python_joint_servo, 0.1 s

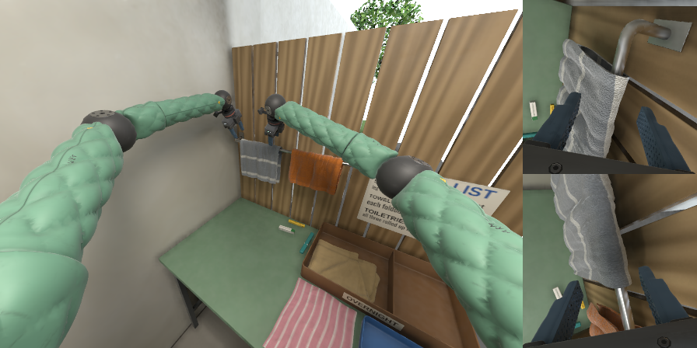R joints 92 3 -72 62 -122 83 -18, 1028 182 571, 55 11 -83, 81 -30 50, 60. L joints 107 38 -103 56 -76 65 -93, 1105 403 572, 47 -17 -87, 82 -29 50, 60. Torso joints 836. Base. Camera 160 28 824, 86 22 -46, 25 -97 0
right.servo_j([1.602, 0.049, -1.251, 1.082, -2.134, 1.441, -0.320])
right.gripper.move(0.060)
left.servo_j([1.873, 0.658, -1.806, 0.972, -1.324, 1.133, -1.626])
left.gripper.move(0.060)
torso.move(0.836)
base.move(0.000, 0.000, 0.000)

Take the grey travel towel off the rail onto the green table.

right.servo_j([1.600, 0.046, -1.249, 1.072, -2.130, 1.439, -0.325])
left.servo_j([1.869, 0.654, -1.805, 0.966, -1.324, 1.131, -1.628])
